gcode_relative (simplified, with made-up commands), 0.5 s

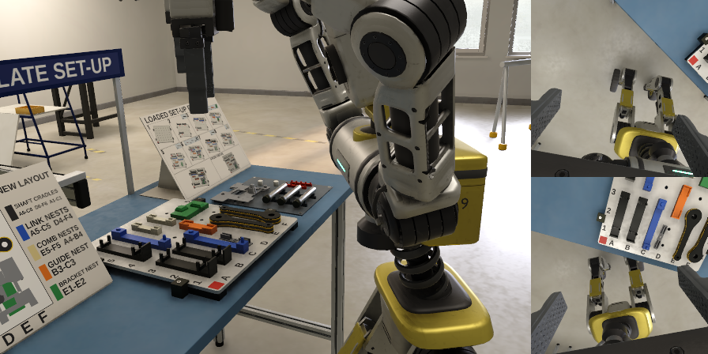R 392 -102 1326, 0 0 -100, 0 -100 0, 110. L 336 225 1312, 0 0 -100, 0 -100 0, 110. Base. Camera 278 842 1403, -3 -95 -31, -100 4 -4

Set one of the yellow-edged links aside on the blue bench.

T1 G91 G1 X0.5 Y0.7 Z-0.3
T2 G91 G1 X-0.3 Y0.3 Z-0.2
M100 (base) 38.3 -2.2 -6.0
